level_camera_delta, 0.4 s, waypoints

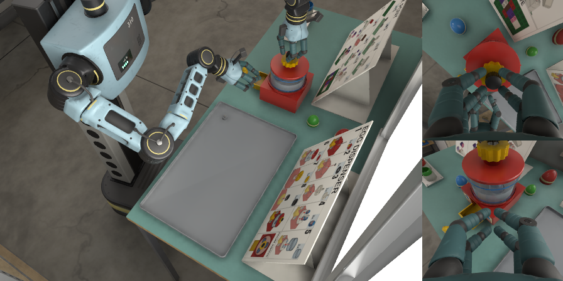R 73 945 863, 74 64 18, 24 0 -97, 4, tips 19 -10 131, 19 10 131, -19 9 131, -19 -9 131. L 194 862 892, 0 100 0, 36 0 -93, 19, tips 18 17 131, 19 -18 131, -19 -18 131, -19 18 131. Base. Camera 1061, -6 83 55, 100 7 0

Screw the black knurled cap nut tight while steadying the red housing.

R499499500500500500501t500500500i500500501m500501501r500499501 L500500499500500500489t500494500i500506500m500505500r500494500 B500500500
